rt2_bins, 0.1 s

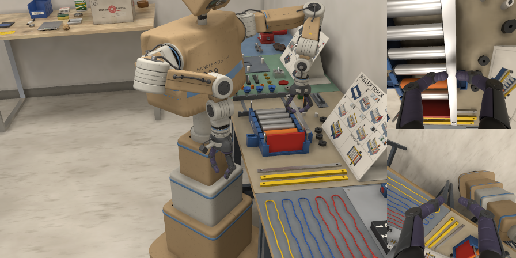R 342 -327 186, 0 0 -100, -98 18 0, 27, tips 0 -22 146, 0 21 147. L 285 309 105, -4 0 -100, 73 69 -3, 12, tips 0 15 130, 0 -14 131. Base. Camera 1014 -1205 995, -58 65 -50, 77 64 -5

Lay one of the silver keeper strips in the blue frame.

0 128 128 128 128 128 128 200 128 128 128 128 128 128 128 128 127 128 128 128 255 128 128 128 128 128 128 128 128 128
